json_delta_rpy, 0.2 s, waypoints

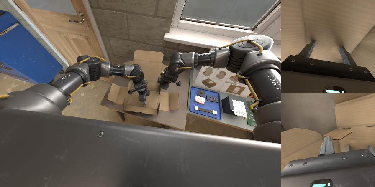R 539 -96 103, 34 6 -94, -94 2 -33, 0. L 442 12 16, -1 -21 -98, 100 -3 0, 80. Base. Camera 111 9 726, 46 6 -88, 13 -99 0

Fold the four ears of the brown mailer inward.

{"right": {"position": {"x": -34.4, "y": 0.7, "z": -11.2}, "rotation": {"roll": -0.4, "pitch": -0.6, "yaw": 0.0}}, "left": {"position": {"x": 0.2, "y": 0.0, "z": -9.9}, "rotation": {"roll": -0.1, "pitch": 0.1, "yaw": -0.1}}, "base": {"forward": -0.1, "left": 0.0, "turn_left": 0.0}}
